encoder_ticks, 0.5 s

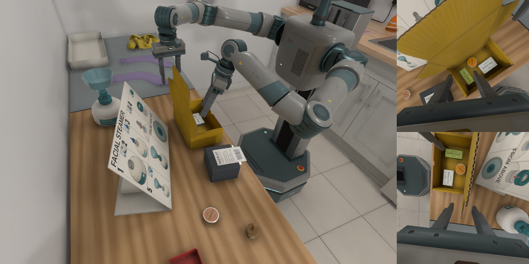R joints 104 13 -89 55 -81 101 -43, 750 -96 208, -1 0 -100, 100 -7 -1, 56. L joints 85 28 -64 100 72 -101 34, 686 112 173, 34 -10 -94, -51 -85 -10, 65. Torso joints 587. Base. Camera 1038 751 742, -33 -64 -69, -90 43 3
3226,2191,1033,2670,1130,3195,1557,56,3016,2370,1317,3190,2872,900,2431,65,587,0,0,2048

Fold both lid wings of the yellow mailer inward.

3218,2196,1026,2685,1123,3177,1564,56,3188,2321,1195,2800,3080,839,1641,65,587,0,0,2048
